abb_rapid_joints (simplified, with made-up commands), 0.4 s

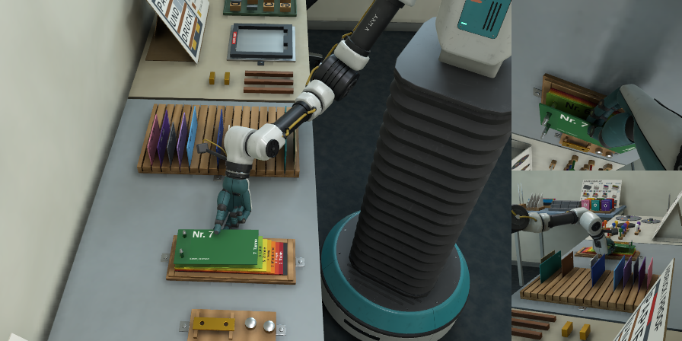R joints 20 18 71 37 -54 155, 608 -347 860, 95 25 -20, -21 2 -98, 0, tips 15 39 125, 24 52 125, 6 53 125, -10 43 56, -22 42 51. Torso joints 438. Base. Camera 1160 113 1853, -57 -36 -74, -54 84 0
MoveAbsJ [20.2,18.0,70.6,36.8,-54.3,155.5], v10, fine, tool0;
g_MoveTo 0.0;
Set_thumb [14.6,38.7,124.6];
Set_index [23.8,52.1,125.5];
Set_middle [6.4,52.9,125.1];
Set_ring [-10.3,42.9,55.8];
Set_little [-21.8,41.6,50.8];
Set_torso [438.5];
Set_base [0.0,0.0,0.0];

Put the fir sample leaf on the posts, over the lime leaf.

MoveAbsJ [23.6,16.1,69.7,27.8,-63.7,158.9], v100, fine, tool0;
g_MoveTo 8.1;
Set_thumb [14.3,33.2,124.7];
Set_index [23.7,56.7,125.0];
Set_middle [6.1,57.6,125.1];
Set_ring [-10.0,42.3,55.9];
Set_little [-21.4,41.5,50.7];
